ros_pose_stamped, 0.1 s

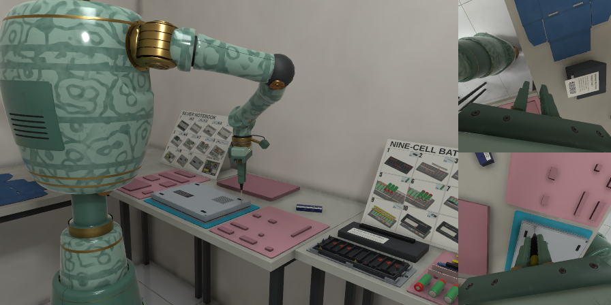R 387 -317 117, 1 -1 -100, -99 -16 -1, 12. L 264 386 199, 1 0 -100, 76 65 1, 22. Base. Camera -789 -831 506, 88 42 -22, 43 -90 1
right_pose: {position: {x: 0.3872, y: -0.3170, z: 0.1170}, orientation: {x: 0.762, y: -0.648, z: 0.009, w: 0.001}}
right_gripper: {position: 0.0121}
left_pose: {position: {x: 0.2645, y: 0.3864, z: 0.1992}, orientation: {x: 0.421, y: 0.907, z: 0.002, w: 0.003}}
left_gripper: {position: 0.0222}
base: {forward: 0.0000, left: 0.0000, turn_left: 0.000}

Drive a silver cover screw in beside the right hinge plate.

right_pose: {position: {x: 0.3874, y: -0.3169, z: 0.1206}, orientation: {x: 0.905, y: -0.424, z: 0.011, w: -0.001}}
right_gripper: {position: 0.0004}
left_pose: {position: {x: 0.2644, y: 0.3864, z: 0.1992}, orientation: {x: 0.421, y: 0.907, z: 0.002, w: 0.003}}
base: {forward: -0.0002, left: 0.0001, turn_left: 0.000}
